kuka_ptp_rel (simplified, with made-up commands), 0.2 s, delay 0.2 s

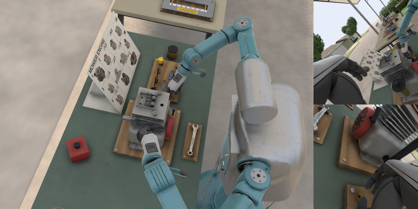R joints 43 89 -52 127 91 -35 -24, 410 -296 786, 3 3 -100, 59 81 4, 11, tips 17 28 106, 18 65 107, 6 43 74. L joints 106 65 -53 105 123 -73 -20, 479 211 1127, 13 -32 -94, -35 87 -34, 82, tips 15 2 125, 21 -96 126, 4 -96 125. Torso joints 186. Base. Camera 459 779 2169, 1 -59 -81, -99 -14 9

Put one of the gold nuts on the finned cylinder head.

R: PTP_REL {A1 -0.21, A2 -0.25, A3 -0.20, A4 -0.23, A5 -0.31, A6 0.23, A7 -0.06}
R: GRIP(11.5)
